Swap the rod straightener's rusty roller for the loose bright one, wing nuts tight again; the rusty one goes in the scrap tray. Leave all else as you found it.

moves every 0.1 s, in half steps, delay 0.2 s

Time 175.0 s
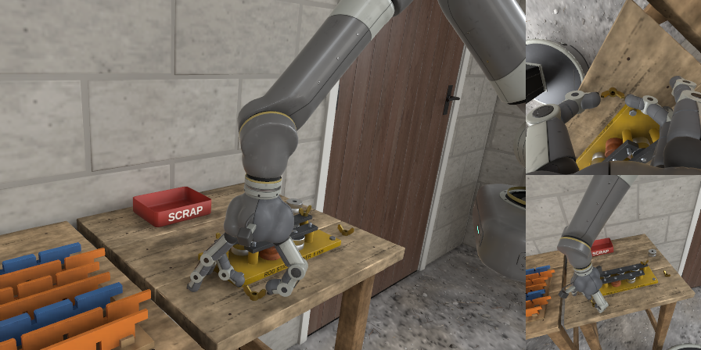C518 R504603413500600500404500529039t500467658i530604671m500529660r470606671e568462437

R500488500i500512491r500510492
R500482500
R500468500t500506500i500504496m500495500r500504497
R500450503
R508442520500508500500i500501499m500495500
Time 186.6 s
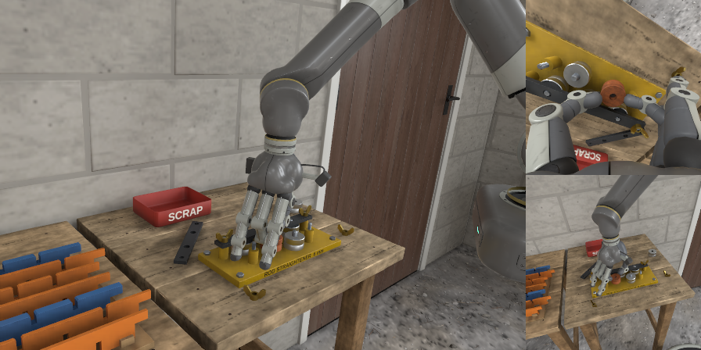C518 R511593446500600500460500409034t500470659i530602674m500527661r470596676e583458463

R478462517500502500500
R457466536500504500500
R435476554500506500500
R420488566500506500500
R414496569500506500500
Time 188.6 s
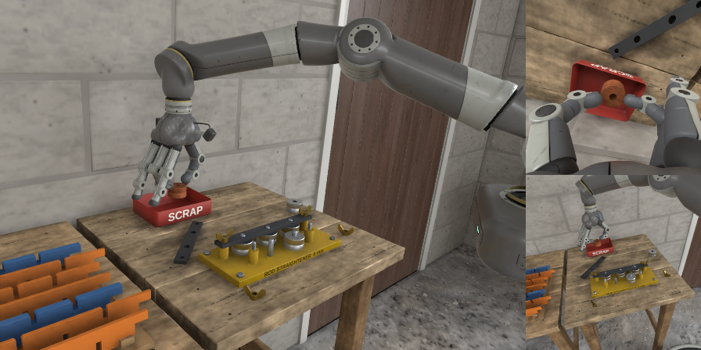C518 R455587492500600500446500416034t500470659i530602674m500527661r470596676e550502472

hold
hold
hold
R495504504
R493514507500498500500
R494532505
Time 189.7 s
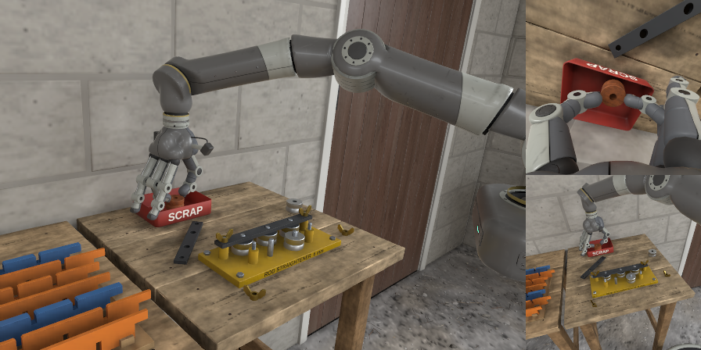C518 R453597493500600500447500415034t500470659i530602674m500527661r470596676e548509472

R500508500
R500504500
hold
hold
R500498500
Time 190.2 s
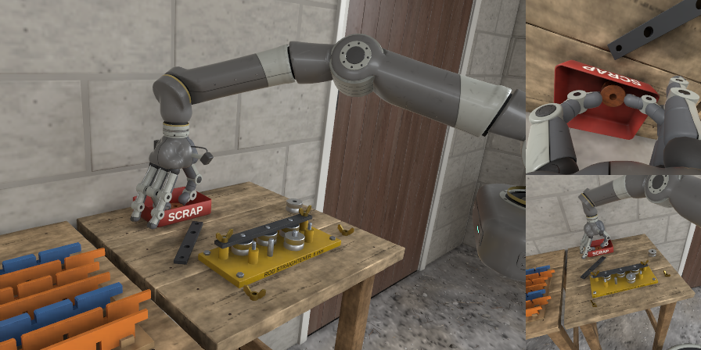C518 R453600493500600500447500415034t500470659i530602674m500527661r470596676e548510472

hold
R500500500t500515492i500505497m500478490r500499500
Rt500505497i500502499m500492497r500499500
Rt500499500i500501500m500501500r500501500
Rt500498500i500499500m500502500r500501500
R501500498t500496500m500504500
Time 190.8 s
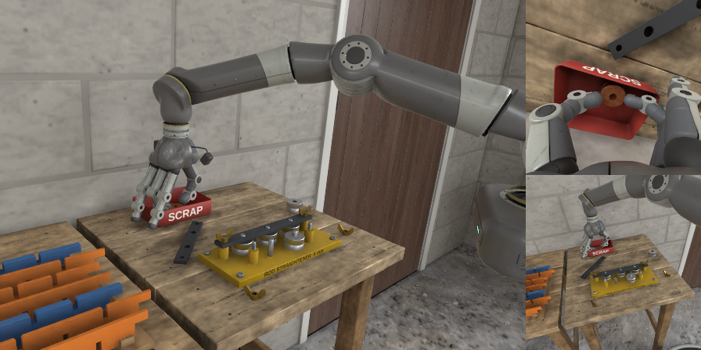C518 R453600493500600500447500415034t500470659i530603674m500527661r470595676e548510472

Rt500496500i500499500m500504500r500501499
Ri500511493r500515492
Rt500499499i500516489r500517490
Rt500500499i500516489m500500499r500516490
R500494500t500501499i500513490r500511492
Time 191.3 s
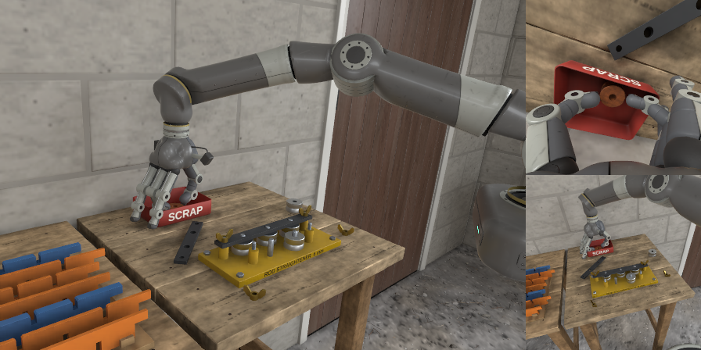C518 R453600493500600500447500415042t500466659i530603673m500531661r470600674e548509472

R500488500i500509493r500511491
R500480500r500509492
R500474500i500503497
R500466500
R506462502
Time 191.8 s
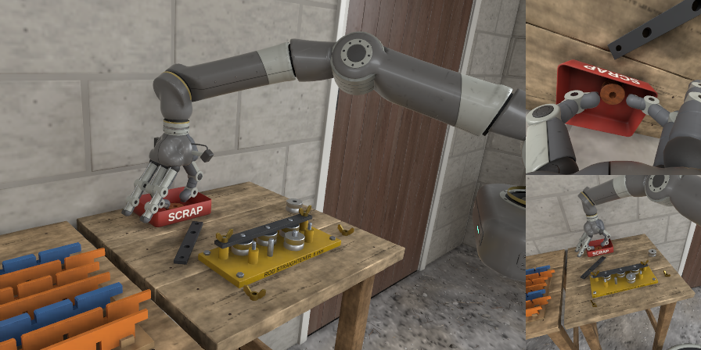C518 R453597493500600500447500415041t500466658i530624658m500531660r470622659e548508472

R529464511500502500500
R559472520500506500500
R584480527498508499500e568418543
R597490532498510499500e575424543
R607498536498510499500e578426535
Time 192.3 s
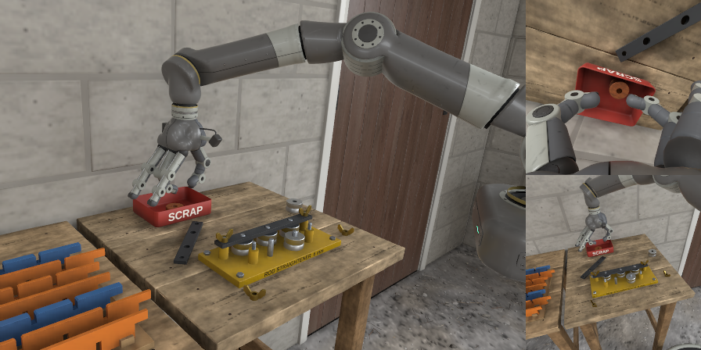C518 R462589496499600500444500417041t500466658i530624657m500531660r470624657e558492478

R614500536498510499500e580430529
R616498537500512497500e580436522
R616500537500512497500
R616500537498512499500
R617500538498512499500
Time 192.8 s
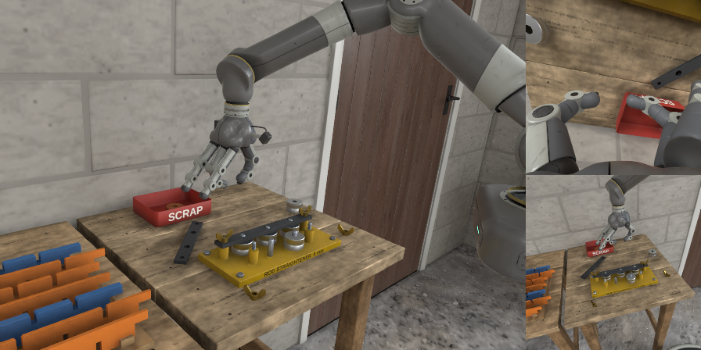C518 R493588506499600500436500423041t500466658i530624657m500531660r470624657e581473485

R611502537500510497500
R602508533500510497500
R582516526500508500500
R558522519500506500500
R529522511
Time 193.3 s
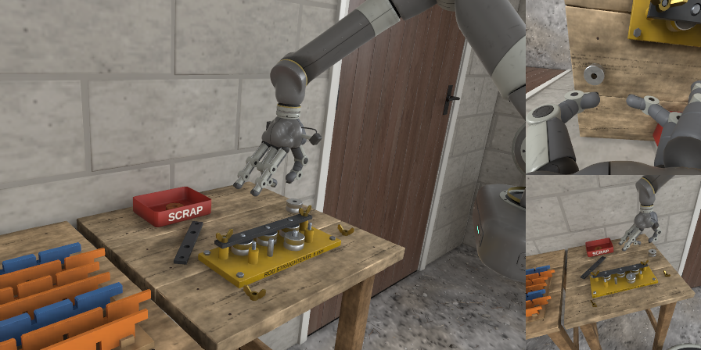C518 R523589516499600500428500430041t500466658i530624657m500531660r470624657e599462486

R508518503
R502512501
R500508500
hold
R500502500
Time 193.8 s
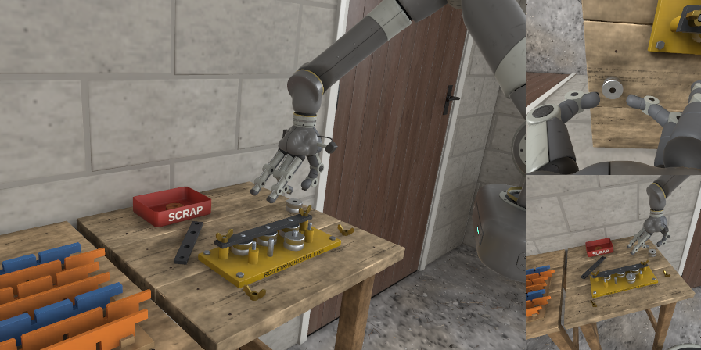C518 R529594518500600500427500432041t500466658i530624657m500531660r470624657e599463487

hold
hold
hold
R499508502
R496516502
R496522502
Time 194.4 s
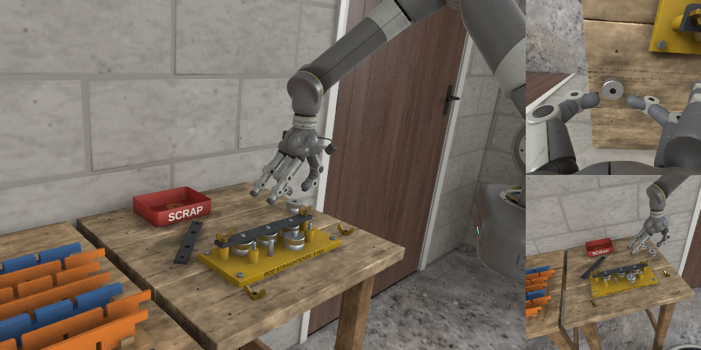C518 R529595518500600500427500431041t500466658i530624657m500531660r470624657e599463487

R498524503
R498520503
R499516502
R500510500
R500506500
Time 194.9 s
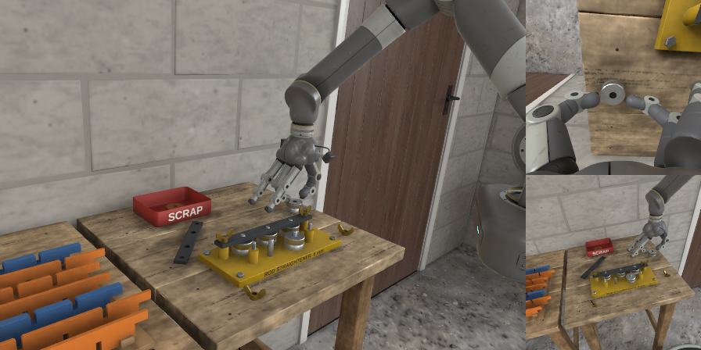C518 R528601519500600500427500431041t500466658i530624657m500531660r470624657e596467490

R500502500
hold
Rt500505500m500496500
Rt500508500m500493500
Rt500505499i500498502m500493498r500498502
Rt500509495i500493506m500485493r500495505
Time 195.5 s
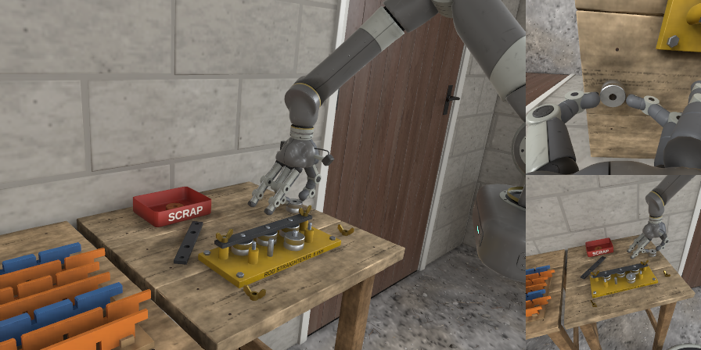C518 R528602519500600500427500431037t500469658i530624657m500529660r470624657e596467490

Rt500515492i500493506m500476487r500493506
Rt500517491i500492506m500474485r500492506
Rt500518491i500492506m500472485r500492506
Rt500518491i500492506r500492506
Ri500492505r500492505
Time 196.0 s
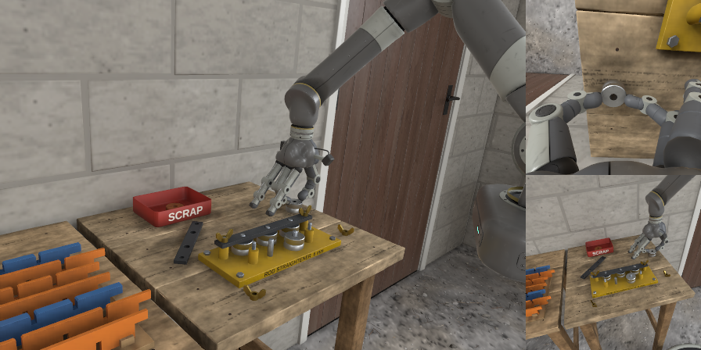C518 R528602519500600500427500431034t500471658i530616664m500528660r470616664e596467490

Ri500492505r500492505
Ri500492505r500492505
Ri500492505r500492505
Ri500492504r500493504
R500500500
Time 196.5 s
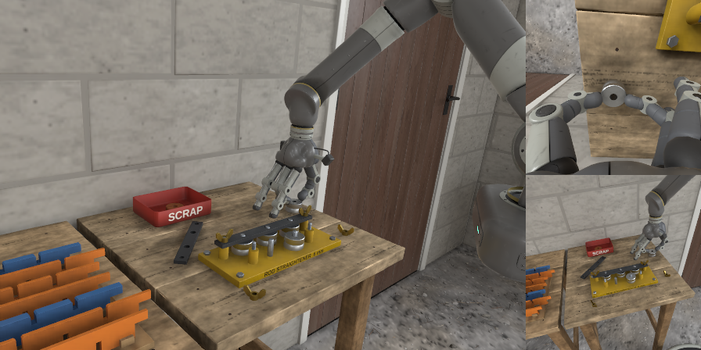C518 R528602519500600500427500431034t500471658i530604672m500528660r470604672e596467490

R500498500
R500496500i500497501r500498501
R500492500
R500488500
R500480500
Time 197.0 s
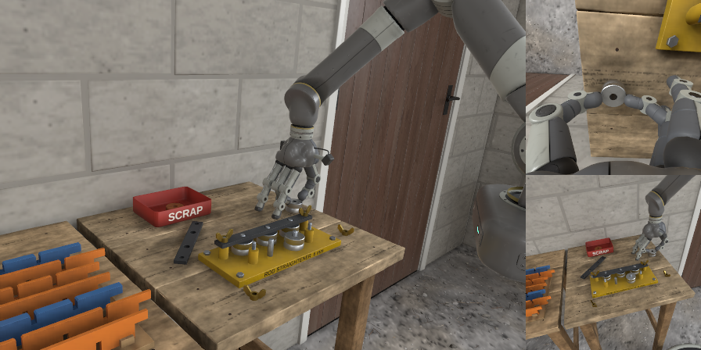C518 R528601519500600500427500432033t500470659i530596676m500527660r470598675e596467490

R500470500
R500448500
R499430494
R491426467500496500500
R484436435500490500500e513468460
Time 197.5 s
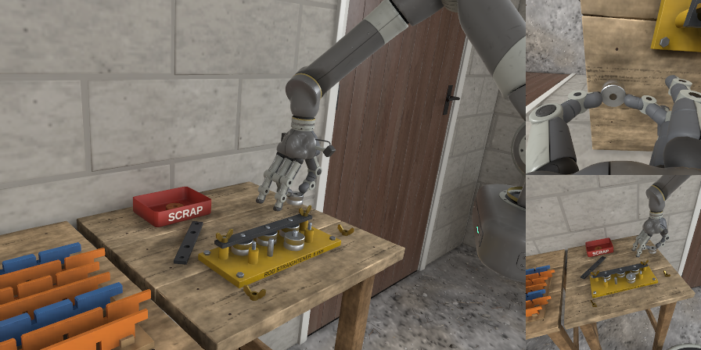C518 R528592519499600500427500432033t500470659i530595676m500527660r470598676e600461485

R477460411501486498500
R477482398500484497500
R474494391498482499500
R474498391500482500500
R474498391500484500500
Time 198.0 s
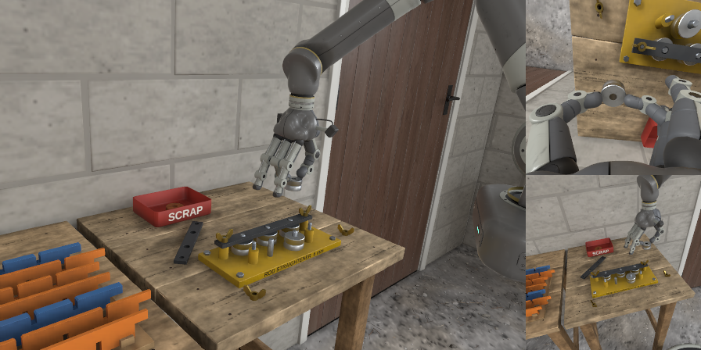C518 R523581497500600500436500424033t500470659i530595676m500527660r470598676e600454474

R476498392497484500500
R476498392497482500500
R474498394500482500500
R475502397500484500500t500519489m500473486r500499500
R477506403499484502500e473508486
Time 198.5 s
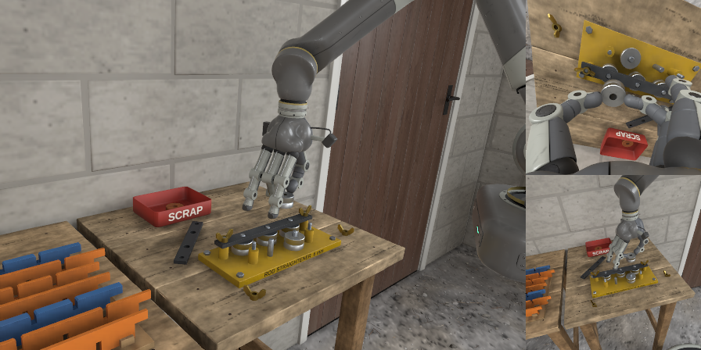C518 R516581467500600500449500414033t500470659i530595676m500527660r470598676e594452465

R483512427499488502500
R489518450498492499500r500498501
R496518475
R499514494
R502508501499500502500
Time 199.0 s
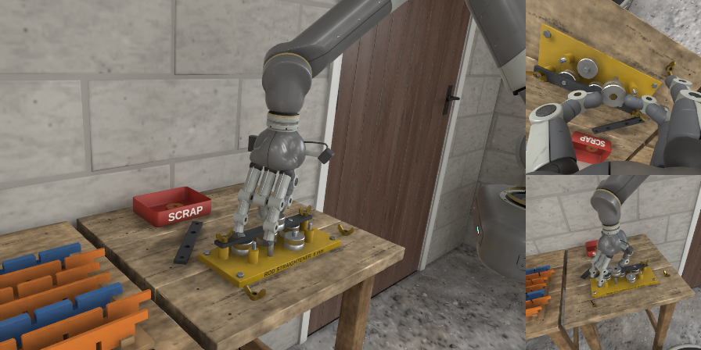C518 R511584446501600500459500409033t500471659i530595676m500528660r470596676e587455462

R500504500
hold
hold
R502498501
hold
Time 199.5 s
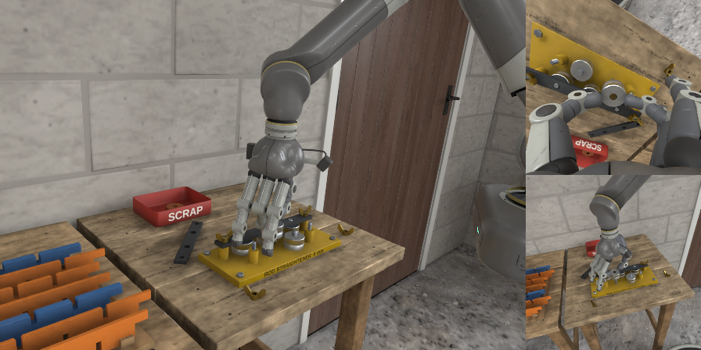C518 R511586446500600500459500409033t500471659i530595676m500528660r470595677e587456463

hold
R499508502
R500516503503500500500
R500520503
R500522500
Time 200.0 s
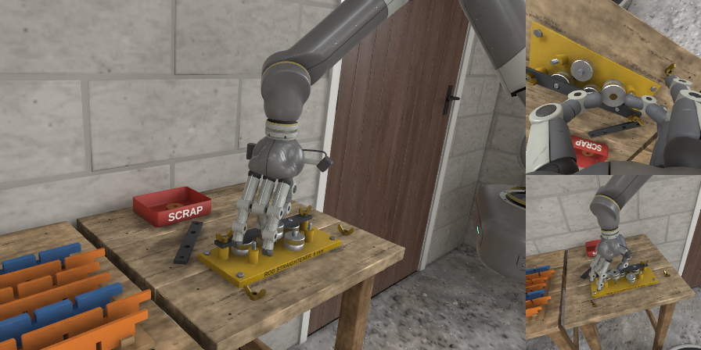C518 R511588446500600500459500409033t500471659i530595676m500528660r470595677e585456463

R500530500
R500536500
R500528500
R502516501
R500508500
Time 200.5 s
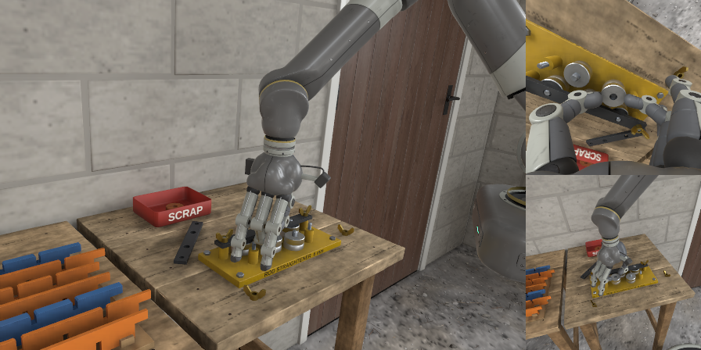C518 R511596447500600501460501409033t500471659i530595676m500528660r470595677e580460464

R500504500
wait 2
R500502500t500510495m500485494
Rt500499500m500499500
Rt500498500m500501500
Rt500497500m500503500
R502500501t500496500m500504500
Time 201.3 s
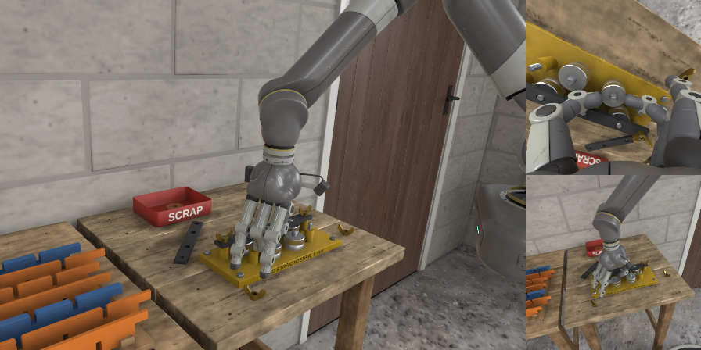C518 R511598447500600501459501409034t500470659i530595676m500527660r470595677e580461465

Rt500497500
Ri500512494m500501500r500512493
Ri500520489r500517491
R500498500i500520488r500519488
R500492500t500500499i500516489r500517488
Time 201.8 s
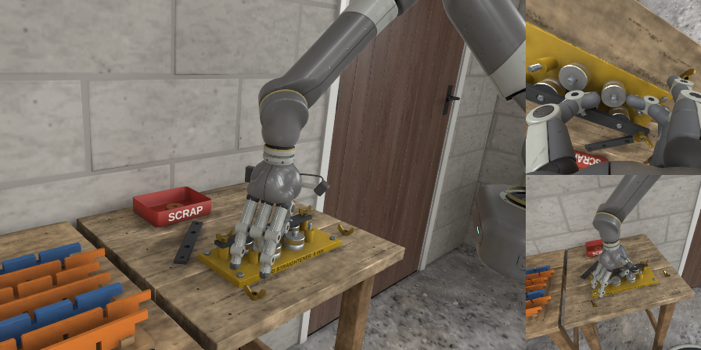C518 R511598447500600501459501409041t500467659i530606671m500531660r470604672e580461465

R500484500i500511491r500513490
R500478500i500507494r500509493
R500470500r500505496
R500466500i500502498
R485466507500512500500t500505500i500502499m500495500
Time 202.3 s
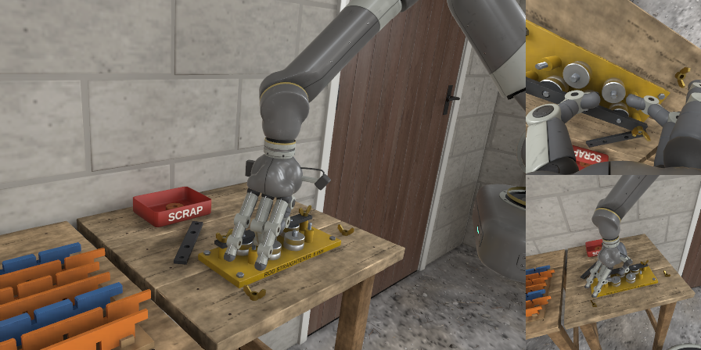C518 R511594447500600501460501409041t500467658i530623659m500531660r470623659e582459464

R458470514497534500500
R427480524497556500500t500505500m500495500
R403490534497576500500t500504500m500496500
R390496538498586503500
R388500541498588506500t500498500m500499500
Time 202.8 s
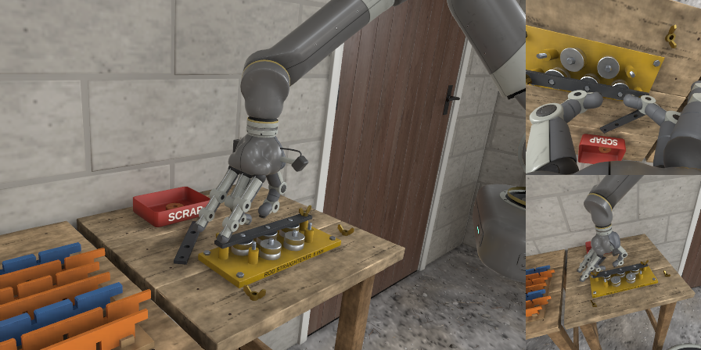C518 R496586452500600499426499432030t500472658i530625657m500525660r470625657e577462463

R393510537498584506500t500502498i500497503m500493497r500498501
R404526533499574504500t500502500i500499500m500499500r500500499
R429538524501554506500t500504499i500498502m500493498r500498501e450554499
R464546514501528506500t500501500i500501499m500503501r500502499
R488542506500510503500i500504496m500503501
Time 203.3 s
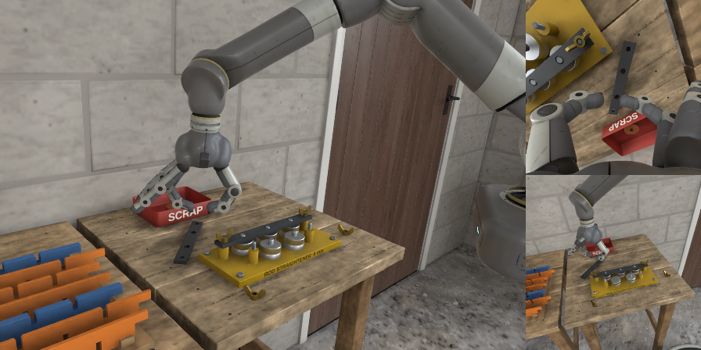C518 R469591461496600500400496499023t500474657i530622660m500521659r470623658e560477461

R497528500500502503500i500503497
R500516500t500500501i500503497
R502506501i500504496
R502504501
hold
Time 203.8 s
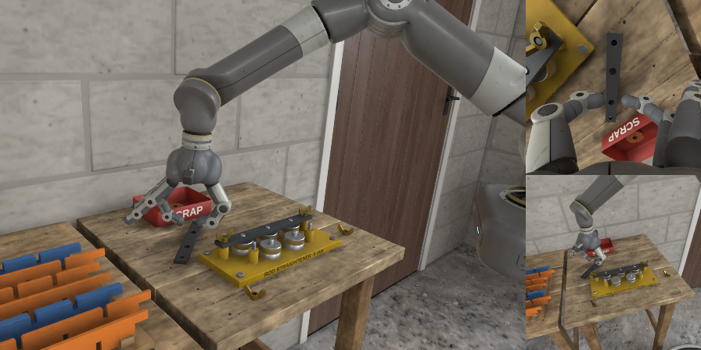C518 R468598462495600500400495504025t500474658i530622660m500523660r470624657e557481462

R500500500
hold
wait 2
R500508500
R500518500
R498526499
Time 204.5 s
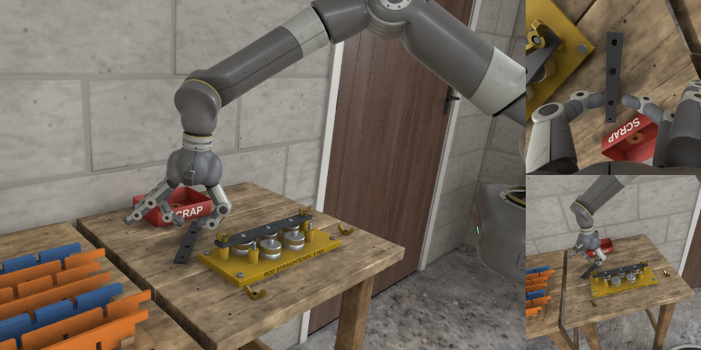C518 R467599462494600500400494503025t500474658i530622659m500523660r470624658e557481462

R500528497
R501522498
R500516500
R500510500
R500506500
